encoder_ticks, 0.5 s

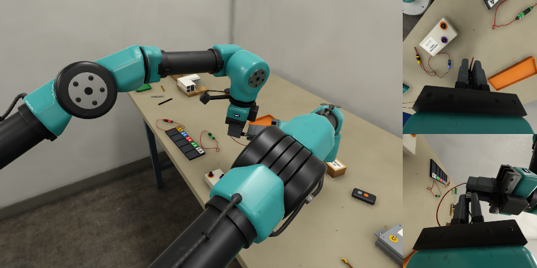R joints 9 68 42 64 102 -39, 756 -169 148, -20 98 0, -28 -6 96, 9. L joints -24 72 36 155 -85 132, 736 -126 152, -2 14 -99, 98 22 1, 11. Camera 165 -393 600, 67 45 -59, 54 -84 -4
2152,2819,2528,2773,3209,1602,9,1780,2869,2460,3812,1079,3546,11

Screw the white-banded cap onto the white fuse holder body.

2155,2822,2537,2762,3202,2285,0,1780,2869,2461,3812,1078,3545,0
